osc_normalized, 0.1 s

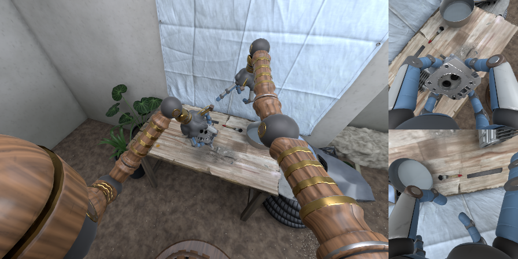R 928 31 267, 12 8 -99, 80 58 14, 46, tips 0 -33 163, 146 0 157, 0 32 162, -146 0 157. L 654 160 206, 44 -38 -81, -24 -92 30, 86, tips 0 51 178, 49 0 178, 1 -54 178, -58 0 179. Camera 113 29 821, 64 23 -73, 33 -94 0

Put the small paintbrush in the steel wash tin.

[0.000, 0.000, 0.000, 0.000, 0.000, 0.000, 0.52, 0.000, 0.000, 0.000, 0.000, 0.000, 0.000, 0.000, 0.000, 0.000, 0.000, 0.000, 0.000, 0.000, 0.000, 0.000, 0.000, 0.000, 0.000, 0.28, 0.000, 0.000, 0.000, 0.000, 0.000, 0.000, 0.000, 0.000, 0.000, 0.000, 0.000, 0.000]
